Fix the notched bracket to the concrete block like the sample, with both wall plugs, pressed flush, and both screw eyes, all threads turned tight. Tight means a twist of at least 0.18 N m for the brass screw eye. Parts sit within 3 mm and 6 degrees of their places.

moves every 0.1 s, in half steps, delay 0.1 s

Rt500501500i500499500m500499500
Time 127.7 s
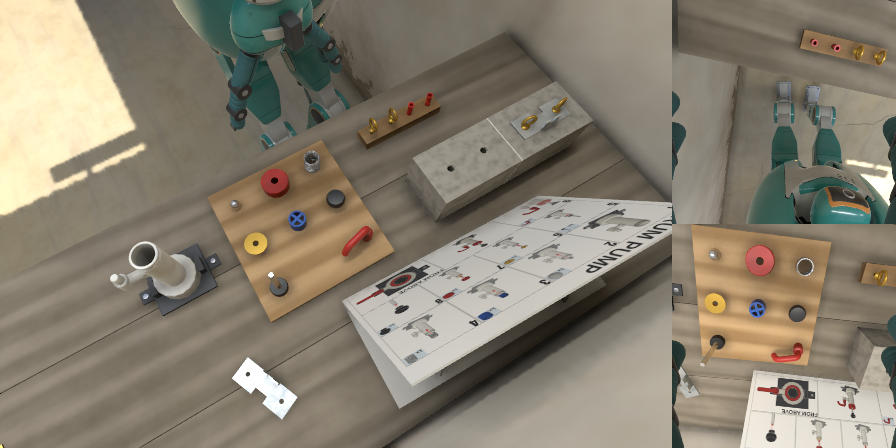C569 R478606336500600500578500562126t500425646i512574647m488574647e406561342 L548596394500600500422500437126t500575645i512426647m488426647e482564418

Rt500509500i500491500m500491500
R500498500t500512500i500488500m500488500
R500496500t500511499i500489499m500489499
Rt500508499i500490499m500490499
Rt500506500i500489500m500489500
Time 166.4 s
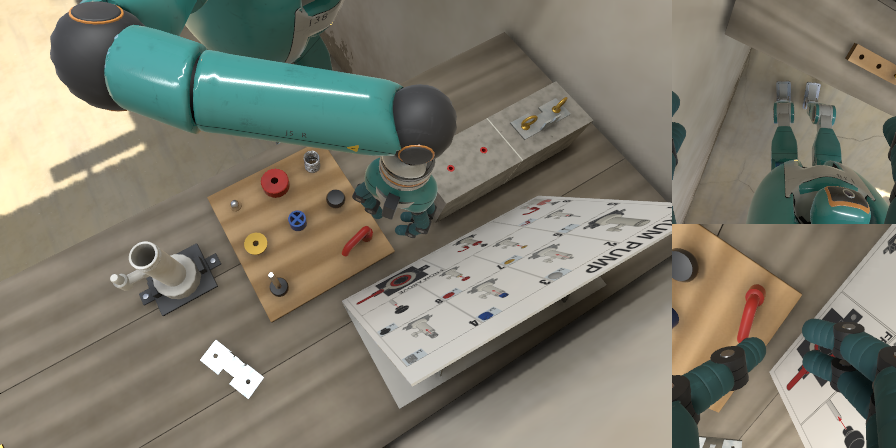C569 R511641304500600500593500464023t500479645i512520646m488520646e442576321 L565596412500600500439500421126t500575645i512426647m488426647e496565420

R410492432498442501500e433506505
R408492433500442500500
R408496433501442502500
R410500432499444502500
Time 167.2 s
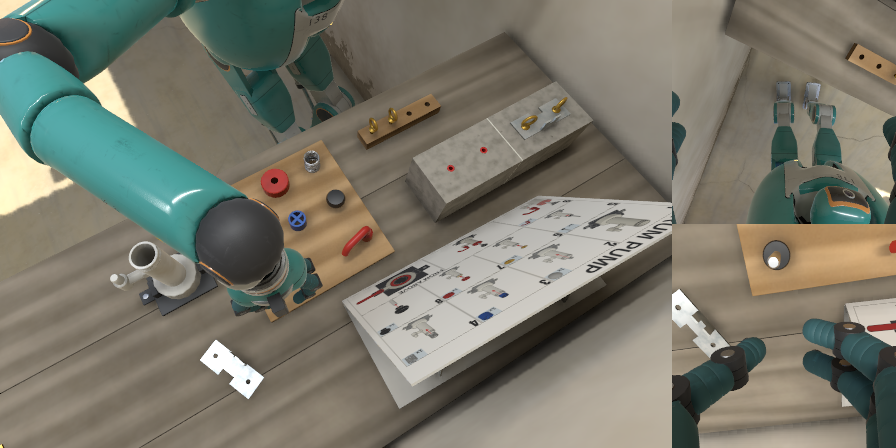C569 R472640275500600501590499545024t500479645i512520646m488520646e417582324 L565596412500600500439500421126t500575645i512426647m488426647e496564420

R416536437498452501500
R423556443498456501500
R438572454498460501500
R463574470500470500500e509512494
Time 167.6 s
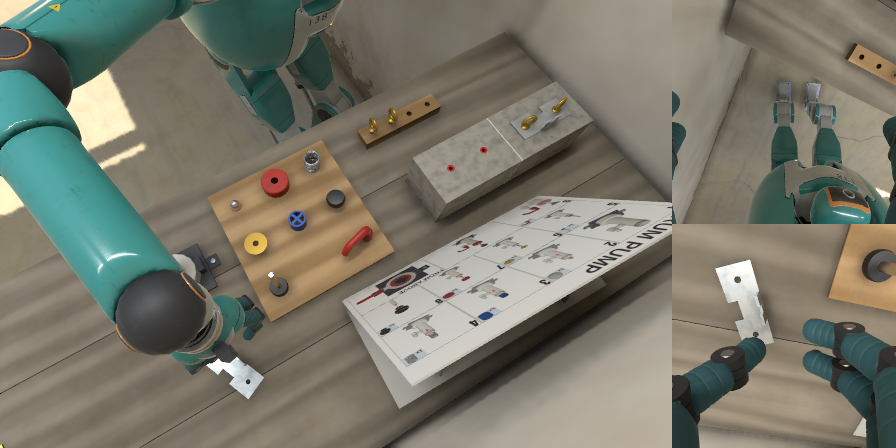C569 R453652262500600500567500574024t500479645i512520646m488520646e413586324 L565596412500600500439500421126t500575645i512426647m488426647e496564420

R482566486500480500500e513506493
R495538497498490501500
R500514500
R500502500
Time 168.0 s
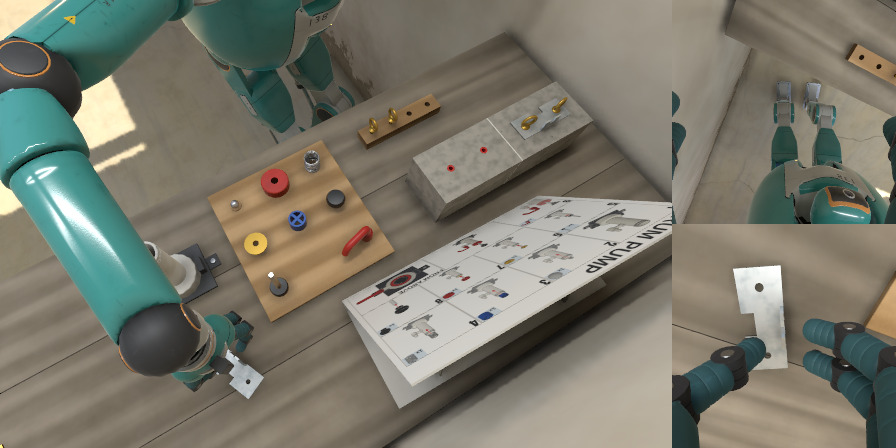C569 R451661260500600500560500580024t500479645i512520646m488520646e415587323 L565596412500600500439500421126t500575645i512426647m488426647e496564420

hold
R500502500
R503518497500498500500
R507534494
R507542494500498500500
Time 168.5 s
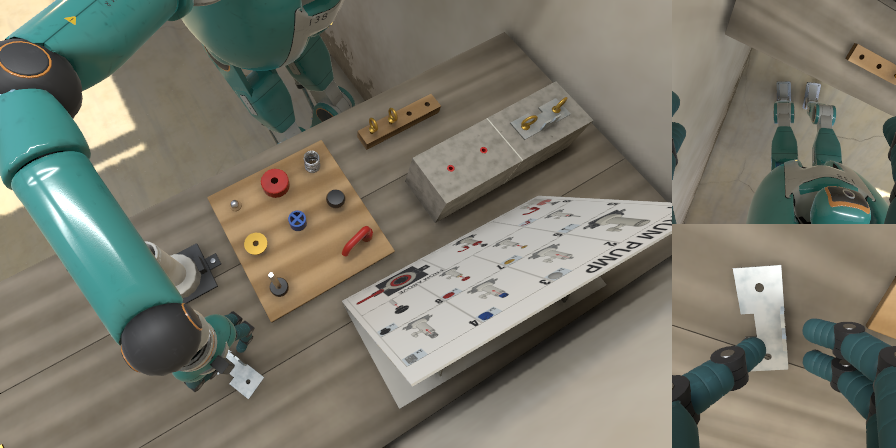C569 R451663260500600500560500580024t500479645i512520646m488520646e415587322 L565596412500600500439500421126t500575645i512426647m488426647e496564420

R503542497
R502536499
R500526500
R498512501
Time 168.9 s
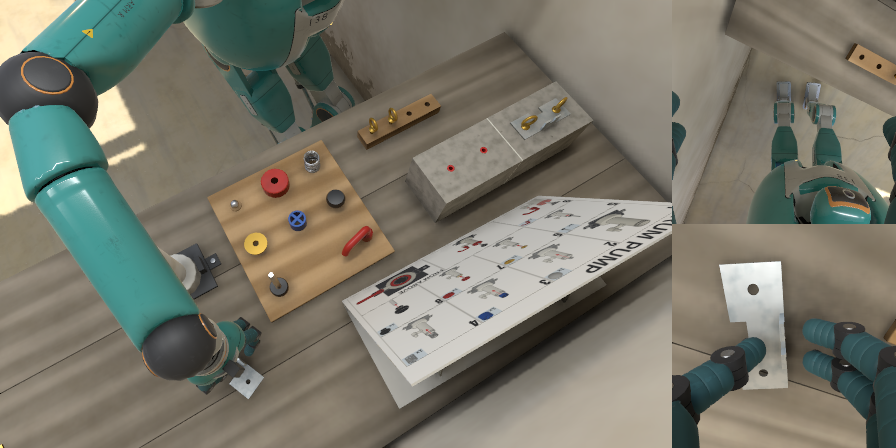C569 R452671259500600500559500581024t500479645i512520646m488520646e418590321 L565596412500600500439500421126t500575645i512426647m488426647e496564420

R500504500
R500500500
hold
Rt500503500i500496500m500497500
Rm500496500
Rt500504500i500496500m500496500
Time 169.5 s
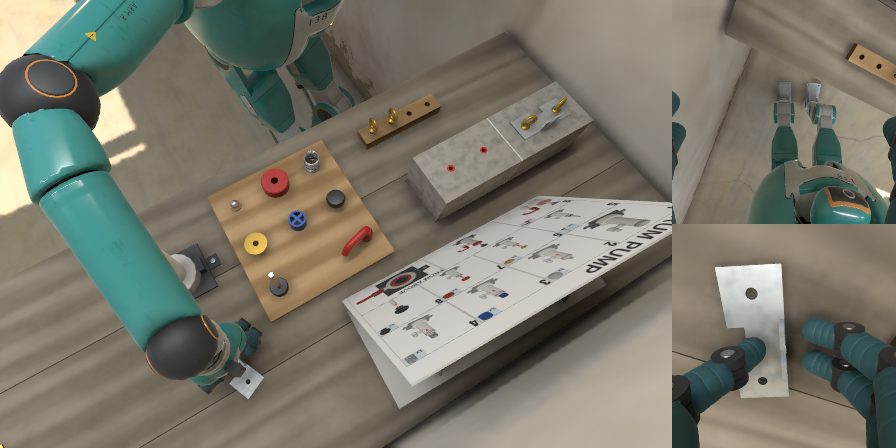C569 R452673259500600500559500581023t500480645i512519646m488519646e418590321 L565596412500600500439500421126t500575645i512426647m488426647e496564420

Rt500504500i500495500m500496500
Rm500496500
Rt500503500i500495500m500496500
Rt500503500i500495500m500496500
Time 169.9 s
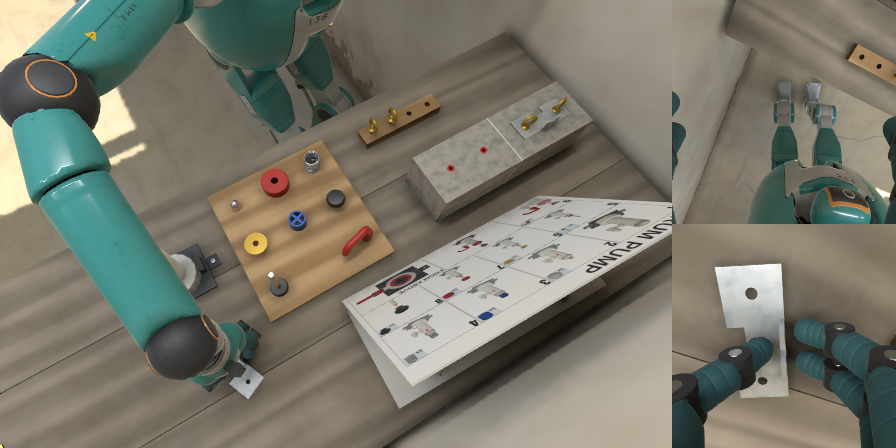C569 R452673259500600500559500581013t500485645i512514646m488515646e418590321 L565596412500600500439500421126t500575645i512426647m488426647e496564420

Rt500503500i500495500m500496500
Rt500503501i500495500m500496500
Rt500503501i500495500m500496500
Rt500504500i500495500m500495500
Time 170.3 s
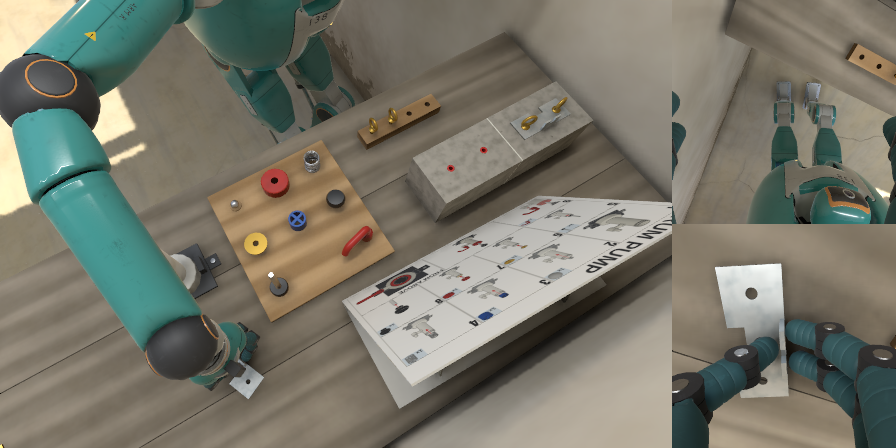C569 R452673259500600500559500581004t500488645i512509647m488510646e418590321 L565596412500600500439500421126t500575645i512426647m488426647e496564420

Rt500505500i500499500m500495500
Rt500505498i500496498m500497499
Rt500513493i500489494m500492495
Rt500521488i500483491m500485492
Rt500521487i500482490m500484491
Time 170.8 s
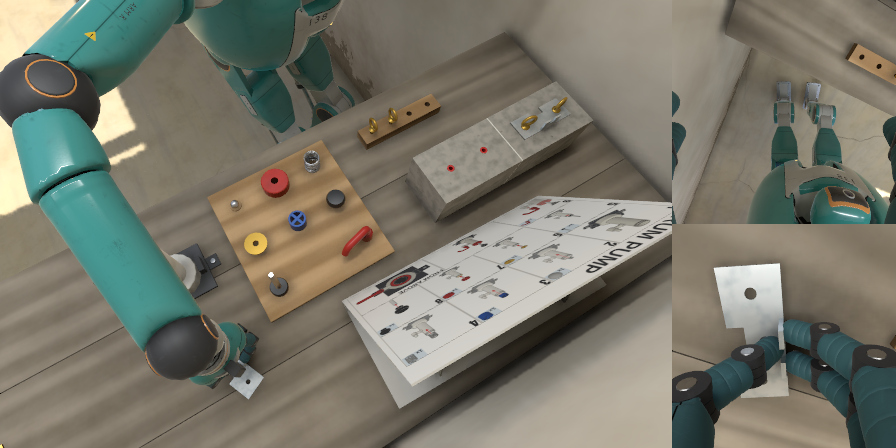C569 R452673259500600500559500581000t500492645i512506646m488507646e418590321 L565596412500600500439500421126t500575645i512426647m488426647e496564420

Rt500521488i500482491m500484492
hold
Rt500520489
Rm500483492
hold
R500498500
R500488500
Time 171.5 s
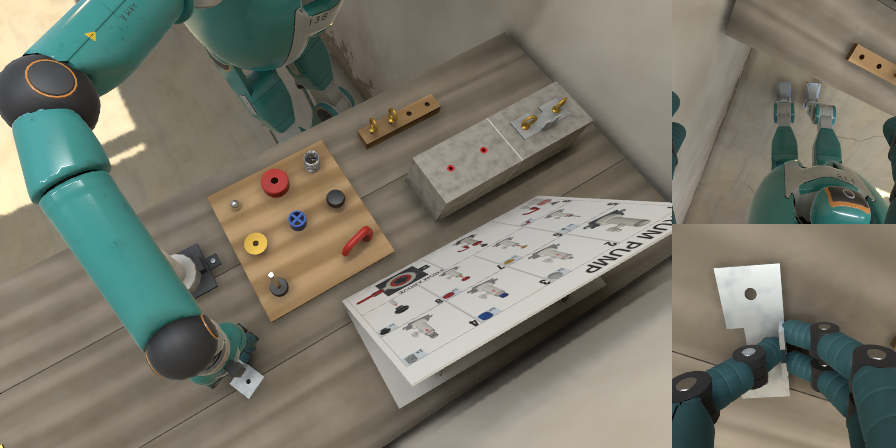C569 R452673259500600500559500581000t500492644i512506646m488506646e418590321 L565596412500600500439500421126t500575645i512426647m488426647e496564420

R500474500
R502450499500508500500
R503428503500516500500
R513408509500524500500
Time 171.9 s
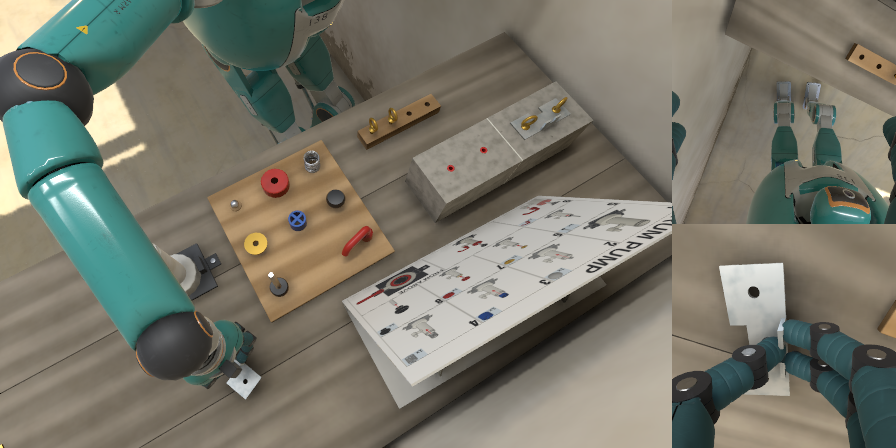C569 R452665259500600500562500579000t500492644i512506646m488506646e417589321 L565596412500600500439500421126t500575645i512426647m488426647e496564420

R521398515500530500500
R531400525500534500500
R542408533500536500500
R551422538502536499500
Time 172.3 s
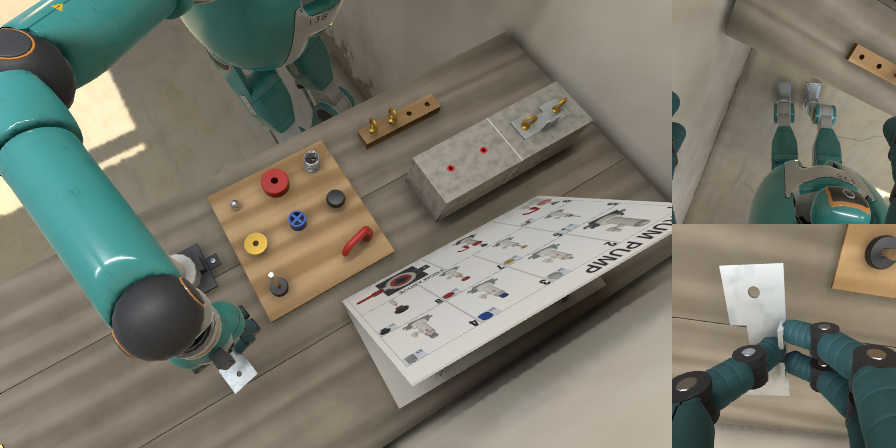C569 R457644263500600499578500563000t500492644i512506646m488506646e414585324 L565596412500600500439500421126t500575645i512426647m488426647e496564420

R556434541502538499500e517476502
R559448545501538502500e519478501
R564456547500536500500
R564468549502536499500
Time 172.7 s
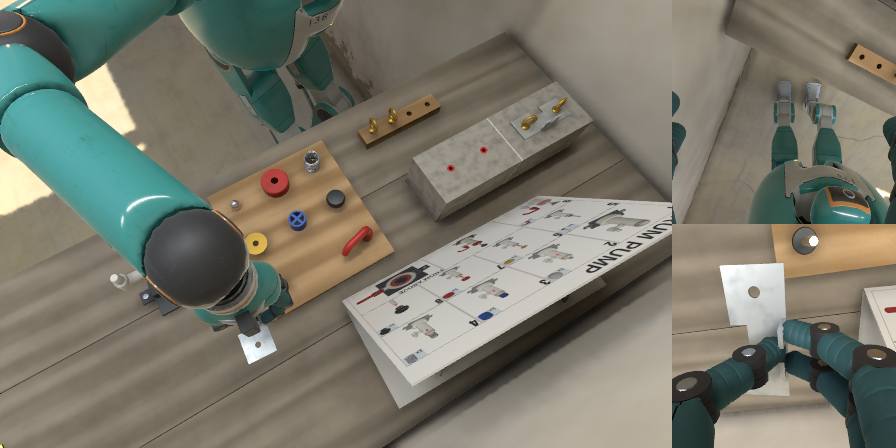C569 R470631272500600499592500539000t500492644i512506646m488506646e417580324 L565596412500600500439500421126t500575645i512426647m488426647e496565420

R564474549502538499500
R566480549500538500500
R566484549500538500500
R567490551502538499500
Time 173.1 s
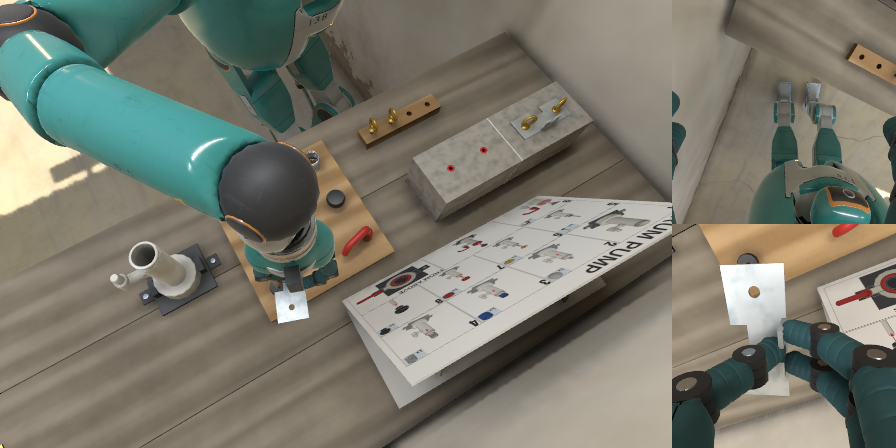C569 R484626283500600499599500512000t500492644i512506646m488506646e422578323 L565596412500600500439500421126t500575645i512426647m488426647e496565420

R567494551502536499500e537484499
R566498549500536500500e539482500
R566500549500538500500i500481490m500484491e543486499
R564504549502538499500e544486501
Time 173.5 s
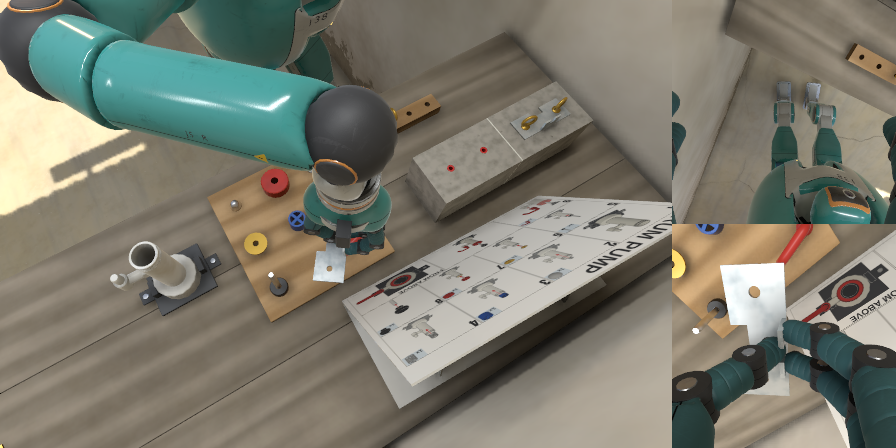C569 R498625293499600500599501485000t500492644i512506646m488506646e430574323 L565596412500600500439500421126t500575645i512426647m488426647e496564420

R567506551501538498500
R567508551499538498500
R567512553500536500500
R569514552500536500500
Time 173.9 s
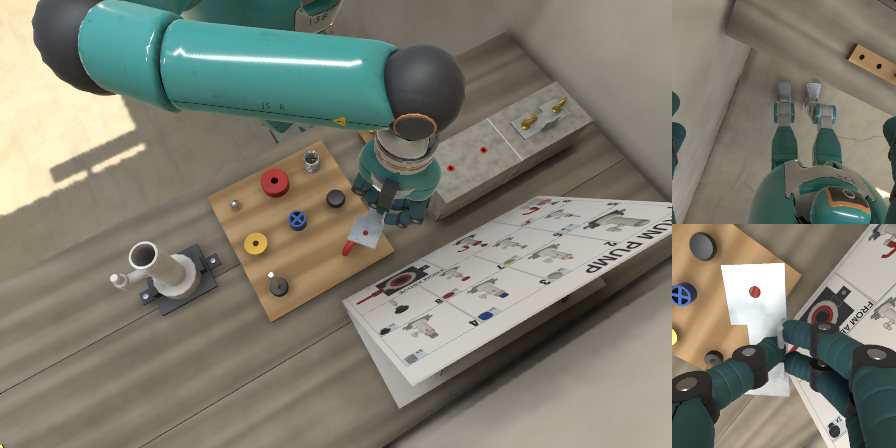C569 R513626304500600500591500458000t500492644i512506646m488506646e440572323 L565596412500600500439500421126t500575645i512426647m488426647e496565420

R571516552500538500500
R572520554502538499500e567492512
R575524557501538498500e569488517
R577528559499536498500
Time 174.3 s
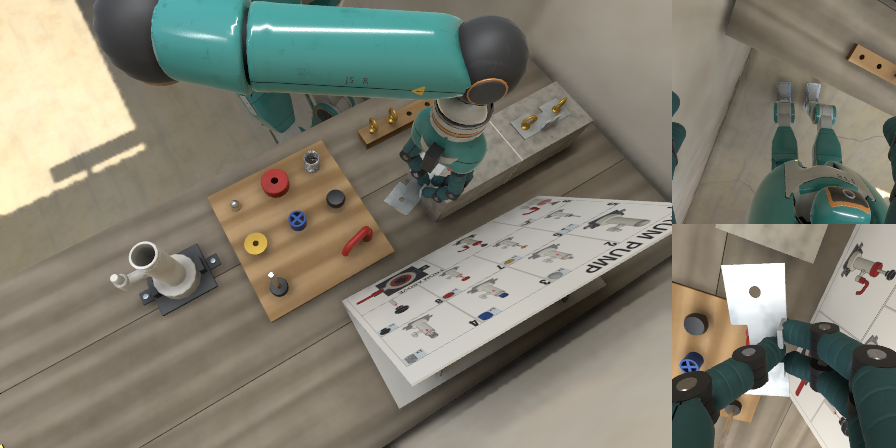C569 R528630315499600500575501434000t500492644i512506646m488506646e454571325 L565596412500600500439500421126t500575645i512426647m488426647e496565420

R580534562500536500500
R580540560500534500500
R577544557500532500500
R557548545499524498500
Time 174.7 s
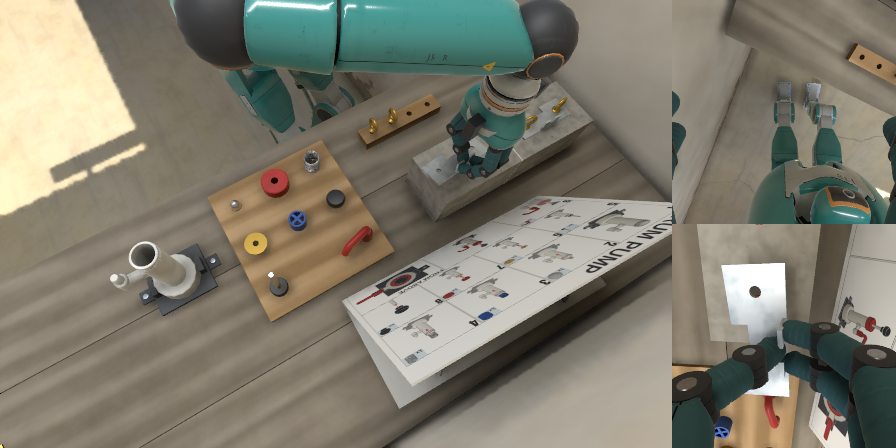C569 R545638328499600500556500417000t500492644i512506646m488506646e470571329 L565596412500600500439500421126t500575645i512426647m488426647e496565420

R536546528499516498500e536514513
R515528511e517504508
hold
R500500500
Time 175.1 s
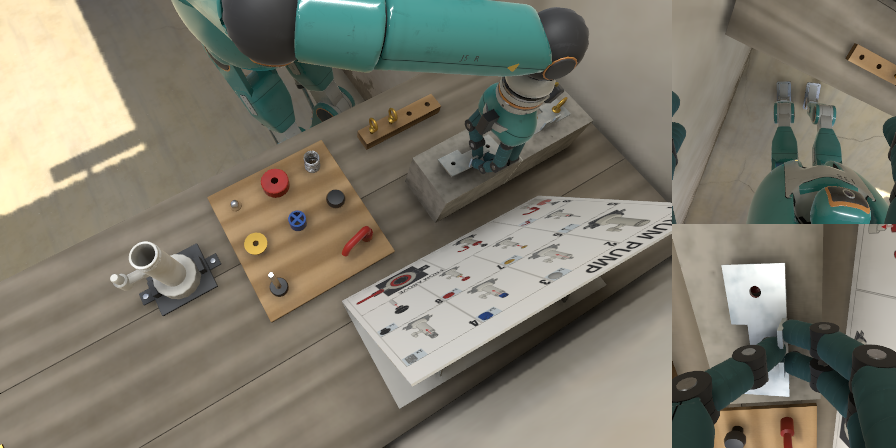C569 R552646333500600500547500412000t500492644i512506646m488506646e480574333 L565596412500600500439500421126t500575645i512426647m488426647e496564420

hold
R500500500502500501500
R500508500512498505500t500519490
R502516499521496509500
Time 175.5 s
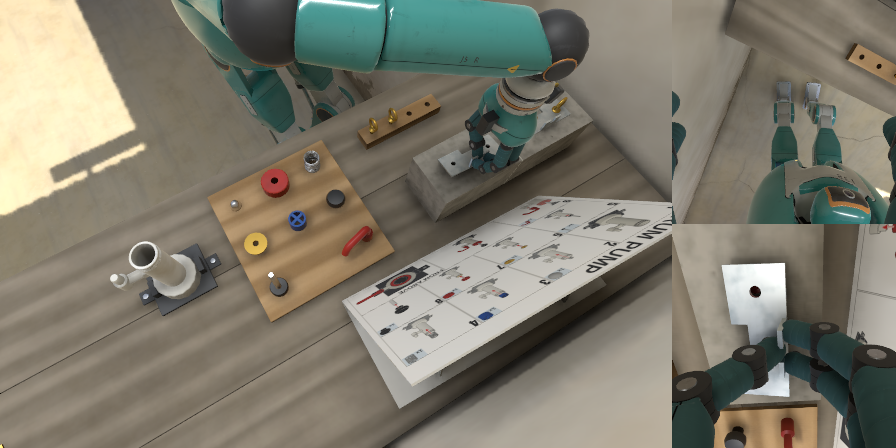C569 R552646333499600501547502412000t500492645i512506646m488506646e480574333 L565596412500600500439500421126t500575645i512426647m488426647e496564420

R501520498518498508500
R502520499512498505500
R500512500
hold
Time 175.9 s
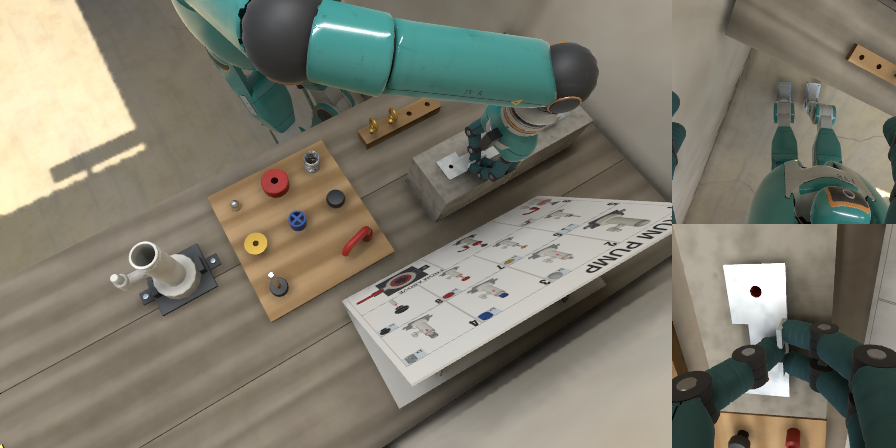C569 R553650333494599513549514414000t500492645i512506646m488506646e483580332 L565596412500600500439500421126t500575645i512426647m488426647e496565420

R500500500
hold
Rt500515493i500485493m500488494
Rt500505498i500495498m500496498
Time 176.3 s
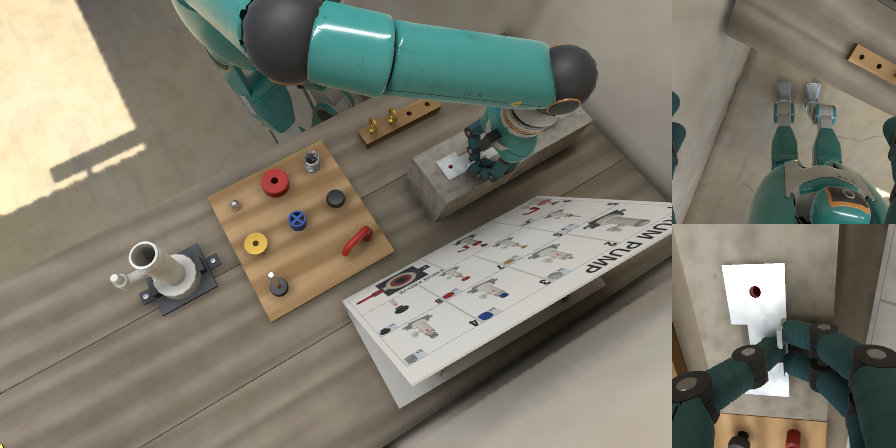C569 R553650333494599513549514414000t500491645i512507647m488507646e484580332 L565596412500600500439500421126t500575645i512426647m488426647e496564420

Rt500499500i500501500m500501500
Rt500498500i500502500m500502500
Rt500497500i500503500m500503500
Rt500496500i500504500m500504500
Rt500492500i500509500m500508500
Rt500494500
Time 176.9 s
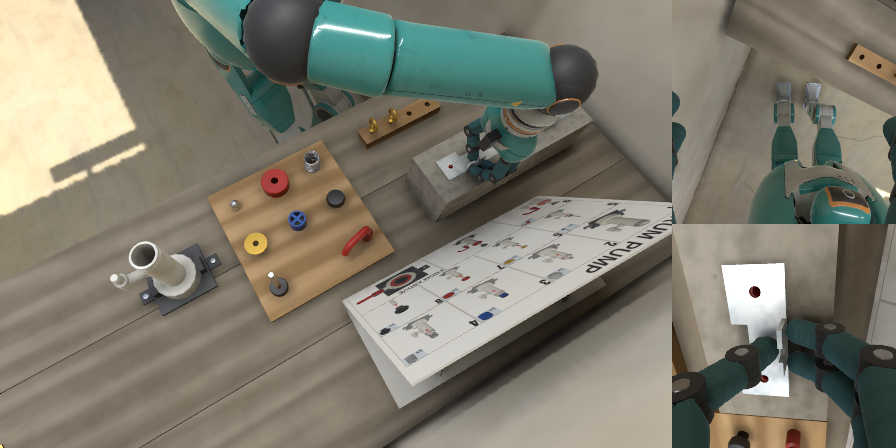C569 R553650333494599513549514414006t500487645i512510647m488510646e484580332 L565596412500600500439500421126t500575645i512426647m488426647e496564420

Ri500505500
Rm500503501
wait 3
R500498500
R500494500
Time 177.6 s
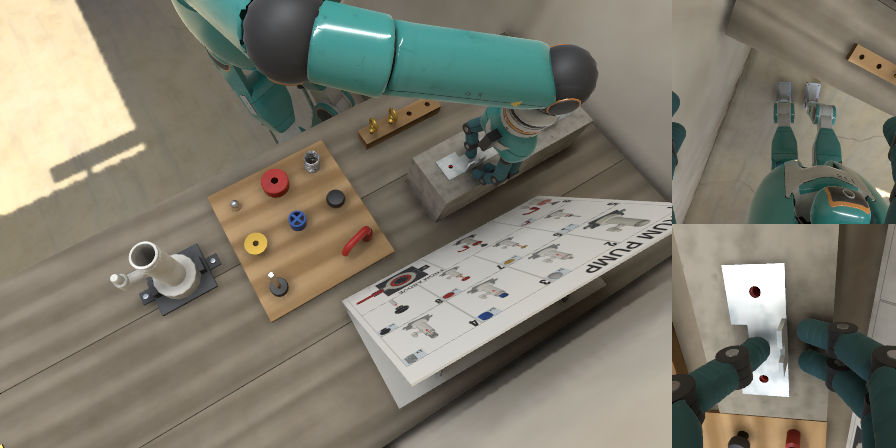C569 R553650333494599513549514414018t500482645i512517647m488517647e484580332 L565596412500600500439500421126t500575645i512426647m488426647e496564420

R498472501500496500500
R489450507498488501500
R463450526498464499500
R436468548495438497500e441462486
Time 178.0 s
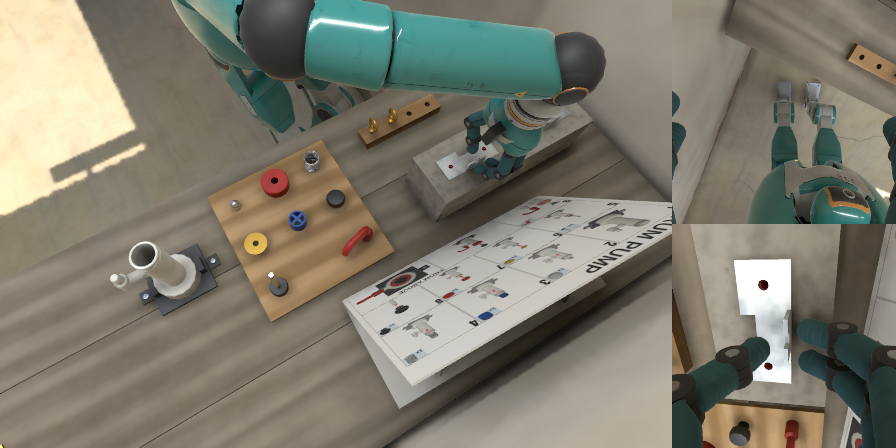C569 R552645334493599512552514416018t500482645i512517647m488517647e482578333 L565596412500600500439500421126t500575645i512426647m488426647e496564420

R425486553495426495500e435468482
R427496552497422495500e438476483
R430510549498422494500
R436508548498422494500
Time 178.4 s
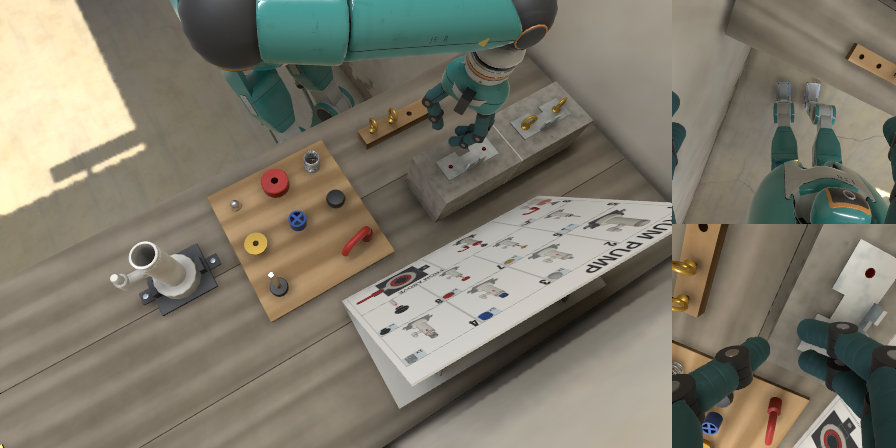C569 R537641344492600505587509452018t500482645i512517647m488517647e470571329 L565596412500600500439500421126t500575645i512426647m488426647e496564420

R435514546498422494500
R433520546500424494500
R432528549500424494500e453504487
R432538549501426496500
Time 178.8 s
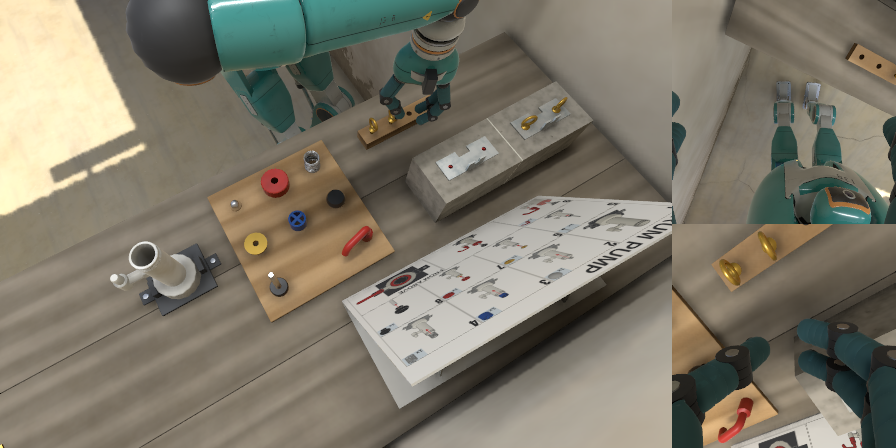C569 R523644355497600500600503508018t500482645i512517647m488517647e459572325 L565596412500600500439500421126t500575645i512426647m488426647e496564420

R447546536501444498500
R470548520503466497500
R486534510502484499500
R497512503
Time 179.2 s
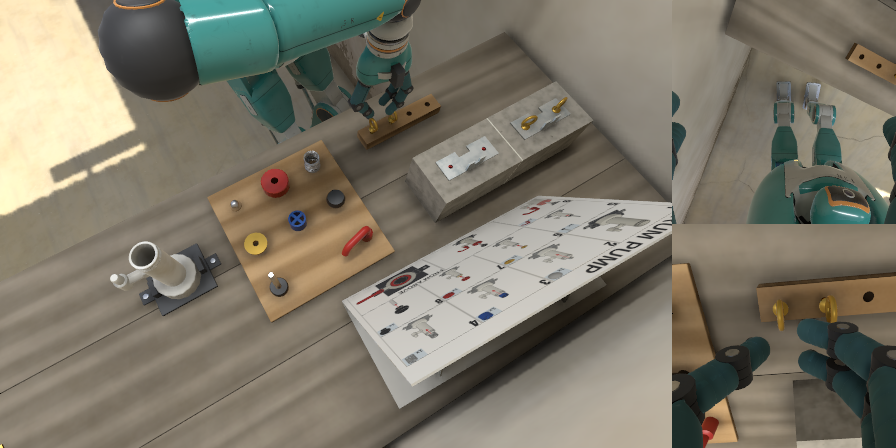C569 R512653362500600500588500548018t500482645i512517647m488517647e453575323 L565596412500600500439500421126t500575645i512426647m488426647e496565420

hold
hold
R499522498503502503500
R499544498505504505500
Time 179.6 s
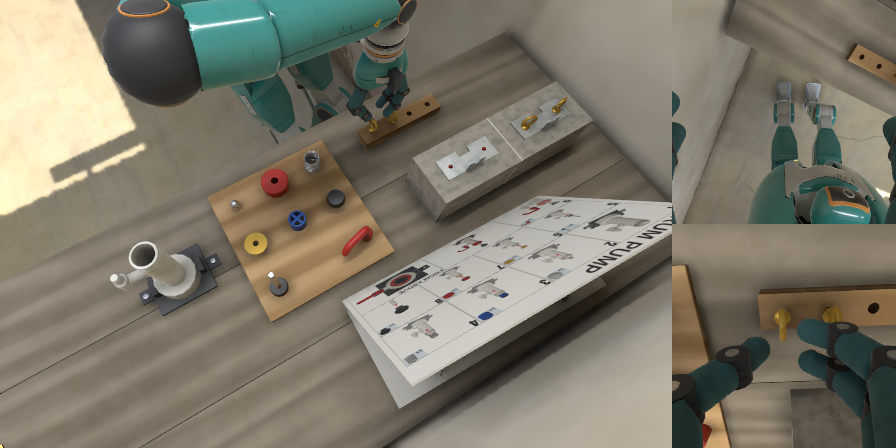C569 R512654363500600500587500550018t500482645i512517647m488517647e453576322 L565596412500600500439500421126t500575645i512426647m488426647e496565420

R500546500505502505500
R500534500
R498520501
hold
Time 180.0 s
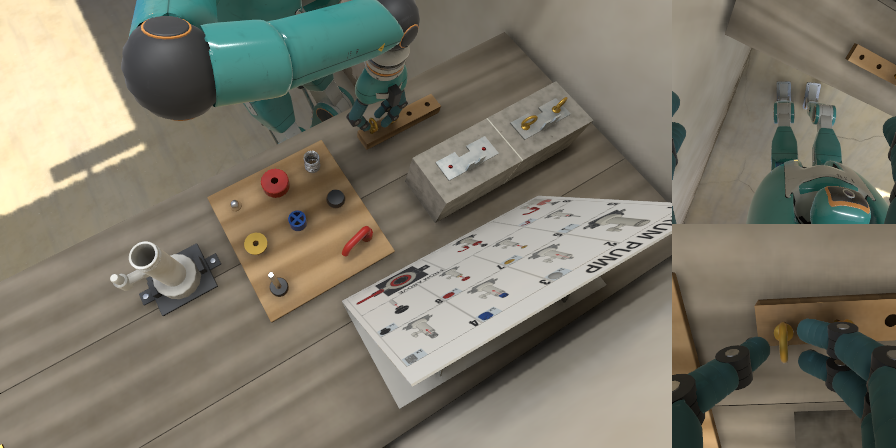C569 R512663363497600503587501549018t500482645i512517647m488517647e456580321 L565596412500600500439500421126t500575645i512426647m488426647e496565420

R500500500
hold
Rt500504500i500496500m500495500
Rt500505500i500495500
Ri500495500m500494500
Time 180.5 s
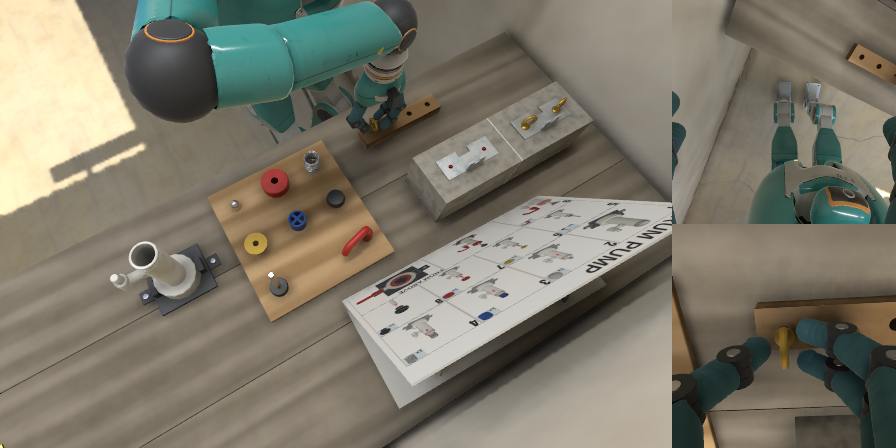C569 R511664363497600503587501549012t500485645i512514647m488514647e456581321 L565596412500600500439500421126t500575645i512426647m488426647e496565420

Rt500505500i500495500m500494500
Rt500505500i500495500m500494500
Rt500505500i500495500m500494500
Rt500505500i500494500m500495500
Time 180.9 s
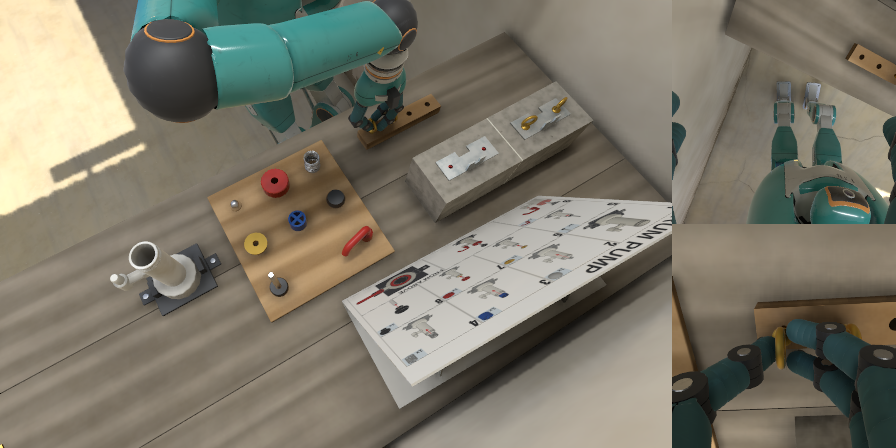C569 R511664363497600503587501549002t500490645i512509647m488508647e456581321 L565596412500600500439500421126t500575645i512426647m488426647e496565420

Rt500501499i500499499m500498499
Rt500508496i500494497m500493496
Rt500515491i500488493m500487493
Rt500520489i500484492m500484492
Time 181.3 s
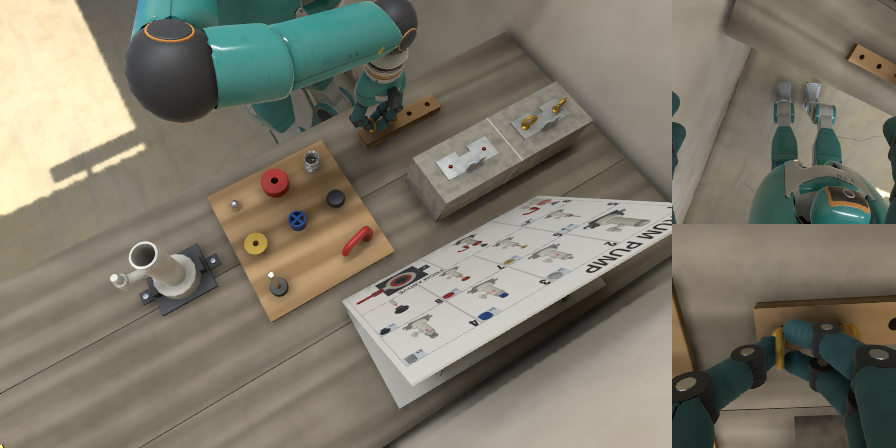C569 R512664363497600503587501549000t500492645i512507646m488506646e456581321 L565596412500600500439500421126t500575645i512426647m488426647e496565420

Rt500518490
Rt500516491
hold
hold
R498488499e497488503
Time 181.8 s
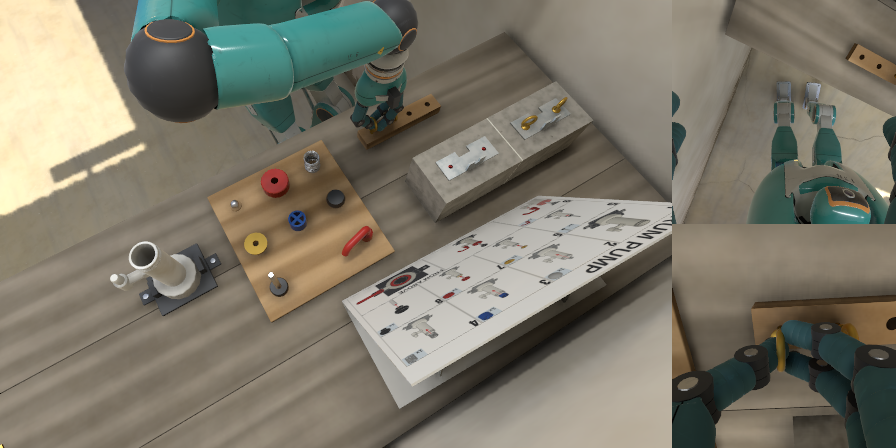C569 R512664363498600503587500549000t500494644i512506646m488505646e456581321 L565596412500600500439500421126t500575645i512426647m488426647e496565420

R498478499e495482505
R498472499
R498470499501498502500
R499452496500480500500
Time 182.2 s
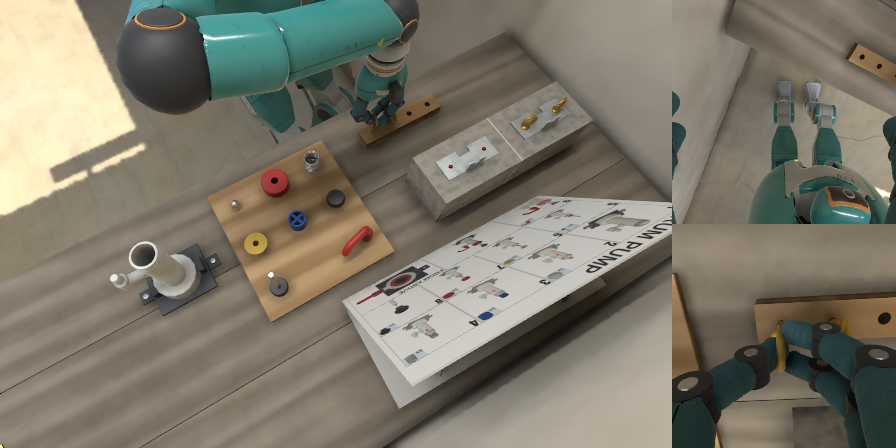C569 R512659363498600503587500549000t500495644i512506646m488505646e455578322 L565596412500600500439500421126t500575645i512426647m488426647e496565420

R501434498499458498500
R505426497501440498500
R508428492501430498500
R513434486501426498500e493484506
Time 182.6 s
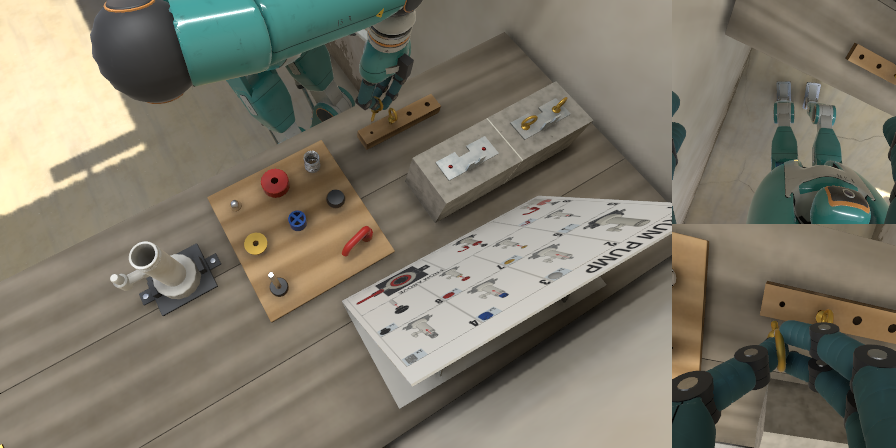C569 R512646362498600503566498575000t500494644i512505645m488505646e451575323 L565596412500600500439500421126t500575645i512426647m488426647e496565420

R518440483501424498500e499488504
R525450477502424499500e507490504
R530460472504424499500
R537470468504424499500
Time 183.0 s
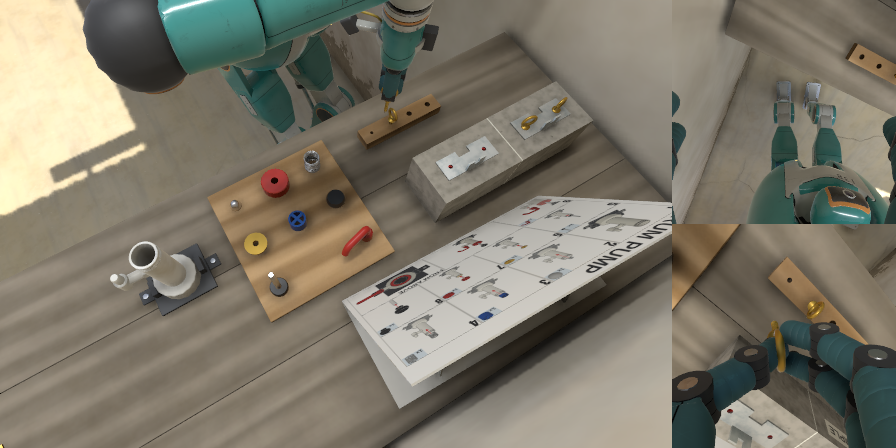C569 R517633358498600504516496599000t500494644i512505645m488505646e451572324 L565596412500600500439500421126t500575645i512426647m488426647e496565420

R538482463504426499500
R541494460502426499500
R543502460502424499500e538514503
R545510459504424499500e538516503
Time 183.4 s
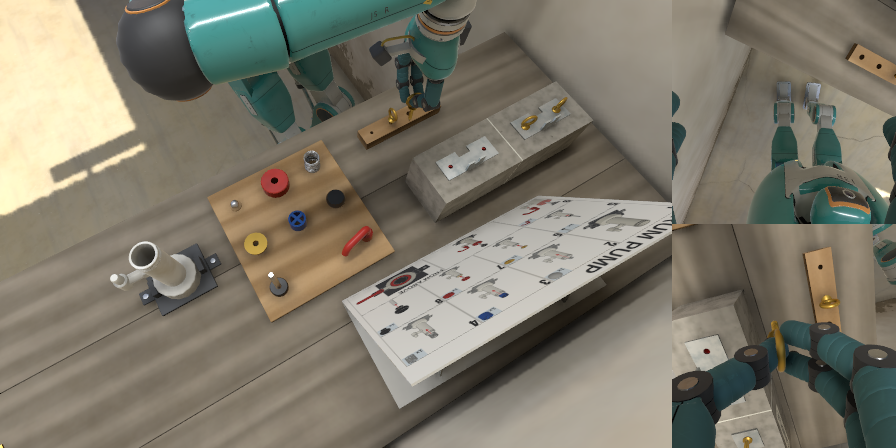C569 R525630350495600506462493592000t500494644i512505645m488505646e457575323 L565596412500600500439500421126t500575645i512426647m488426647e496564420

R545514457504424499500e540520502
R546520455502424499500e545520507
R550526454502426499500
R548524454502436501500
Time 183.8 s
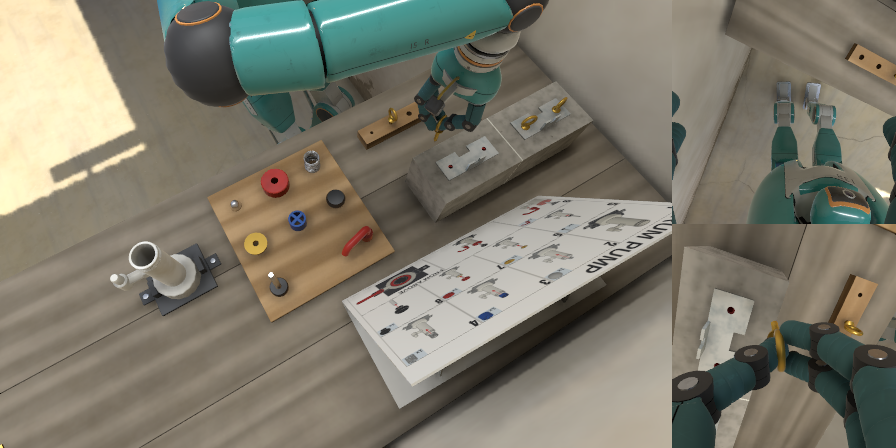C569 R535634340492600505419490557000t500494644i512505645m488505646e466579324 L565596412500600500439500421126t500575645i512426647m488426647e496564420

R541514460500450500500
R523508477500472500500
R509502494
hold
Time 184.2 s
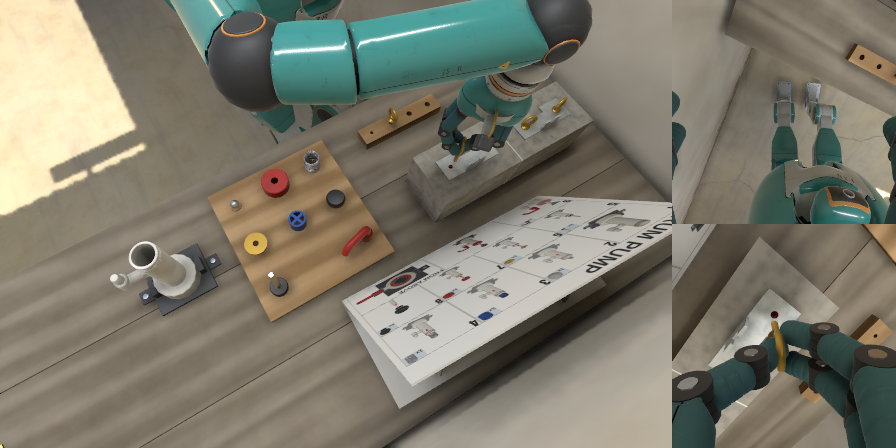C569 R542636333490599504405489530000t500494644i512505645m488505646e474584326 L565596412500600500439500421126t500575645i512426647m488426647e496565420

hold
R498510499500498500500
R498520499502496499500
R498526501
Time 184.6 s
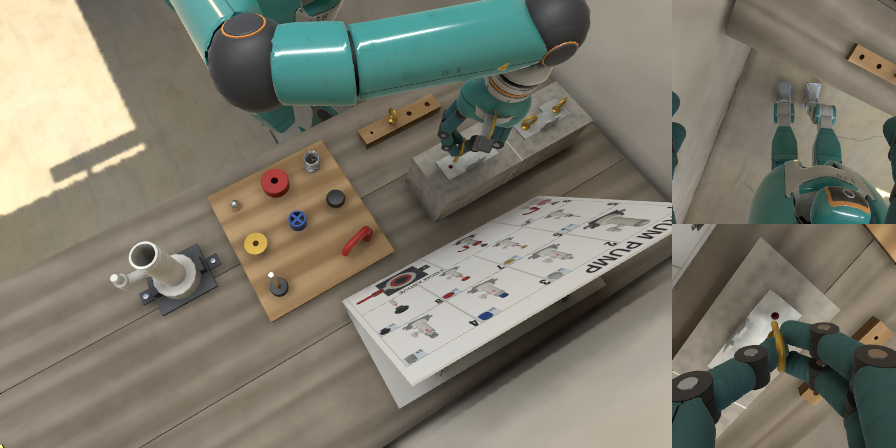C569 R542638333490599504405489529000t500494644i512505645m488505646e474584326 L565596412500600500439500421126t500575645i512426647m488426647e496565420

R498526501
R500528500t500516492m500484492
R500528500
R500526500e502504499
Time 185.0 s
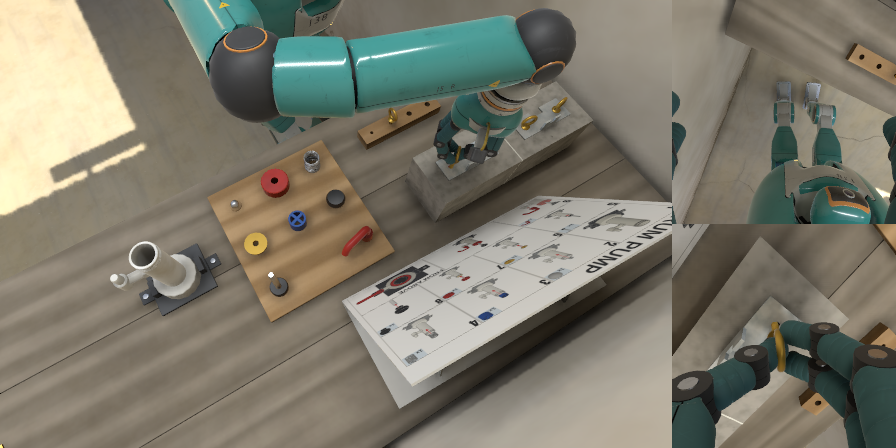C569 R542644333490599504405489529000t500494644i512505645m488505646e474587325 L565596412500600500439500421126t500575645i512426647m488426647e496565420

R499524498499500498500
R500516500495500489500
R498508501491506480500
R498506501492544484500
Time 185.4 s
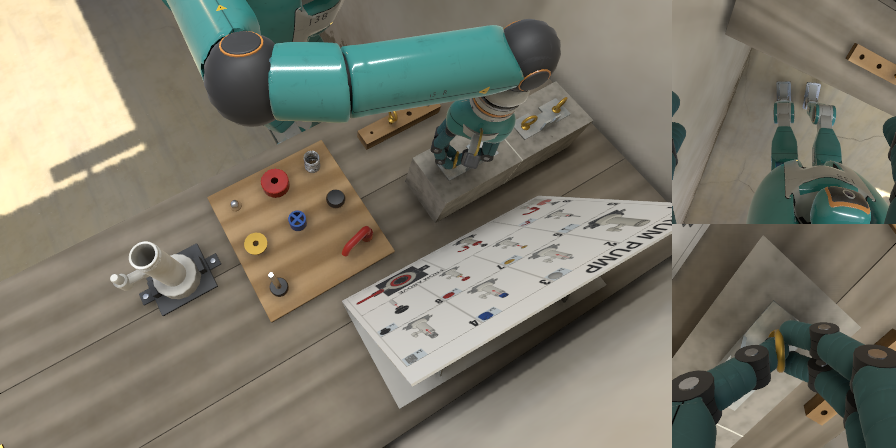C569 R542647333495600502404495529000t500495644i512505645m488505646e472588324 L565596413500600500439500421126t500575645i512426647m488426647e496564420

R500504500497586495500
R502504499500606500500e501492502
R502504499500610500500
R501504498499612498500e501486504
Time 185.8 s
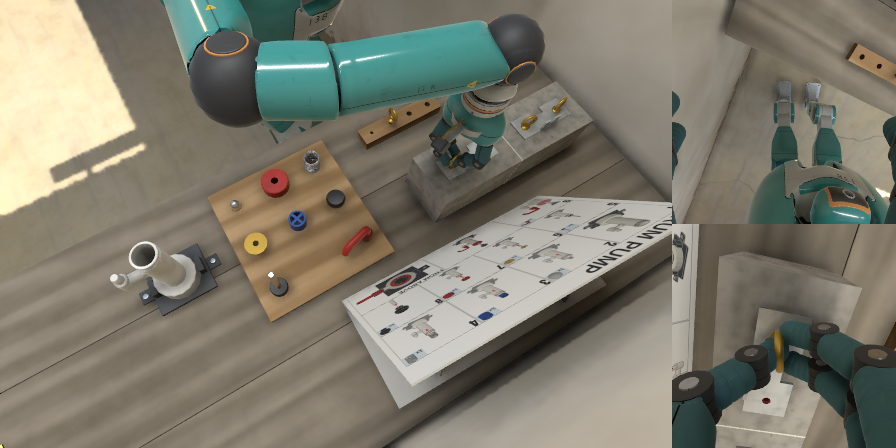C569 R542647334500600500446500584000t500494644i512505645m488505646e469586323 L565596413500600500439500421126t500575645i512426647m488426647e496565420

R503504497499612498500
R503504497500610500500
R503504495500610500500e501488504
R503504495498612501500
